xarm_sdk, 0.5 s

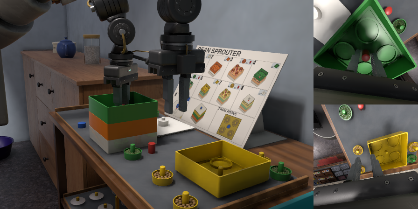R 455 -279 171, 0 0 -100, 100 0 0, 25. L 432 -33 115, 0 0 -100, -79 -61 0, 29. Camera 99 -833 341, 47 85 -24, 88 -48 1
right.set_servo_cartesian([454.8, -278.6, 171.5, 179.9, 0.0, 89.9])
right.set_gripper_position(191)
left.set_servo_cartesian([432.1, -33.0, 114.8, 180.0, 0.1, -52.6])
left.set_gripper_position(222)

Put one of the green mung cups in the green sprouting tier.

right.set_servo_cartesian([454.6, -278.5, 171.3, 179.9, 0.0, 89.9])
left.set_servo_cartesian([432.1, -27.0, 161.0, 180.0, 0.1, -53.5])
